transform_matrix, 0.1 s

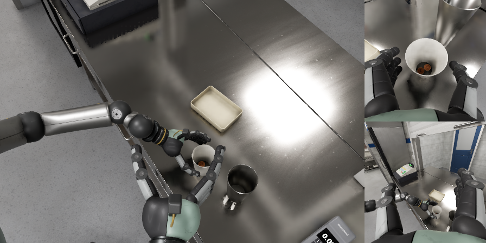R 509 -54 560, 60 79 -7, 79 -61 -3, 126, tips 0 -75 145, 23 74 147, 0 74 147, -23 74 147. L 671 87 95, 57 -58 -58, -71 -71 1, 106, tips 0 63 145, 23 -61 147, 0 -61 147, -23 -61 147. Camera 402 -251 1069, 26 43 -86, 84 -54 -1
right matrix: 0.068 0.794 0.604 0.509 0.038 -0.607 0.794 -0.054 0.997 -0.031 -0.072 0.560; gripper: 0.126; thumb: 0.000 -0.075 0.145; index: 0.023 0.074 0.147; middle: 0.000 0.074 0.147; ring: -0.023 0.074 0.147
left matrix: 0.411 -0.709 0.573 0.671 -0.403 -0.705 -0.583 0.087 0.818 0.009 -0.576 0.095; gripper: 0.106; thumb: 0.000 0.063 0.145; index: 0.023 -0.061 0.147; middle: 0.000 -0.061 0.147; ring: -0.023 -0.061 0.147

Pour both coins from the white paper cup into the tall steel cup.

right matrix: 0.066 0.794 0.604 0.509 0.039 -0.607 0.794 -0.054 0.997 -0.029 -0.071 0.560
left matrix: 0.411 -0.707 0.575 0.676 -0.403 -0.707 -0.581 0.082 0.818 0.007 -0.576 0.079; gripper: 0.091; thumb: 0.000 0.057 0.145; index: 0.023 -0.050 0.147; middle: 0.000 -0.050 0.147; ring: -0.023 -0.050 0.147
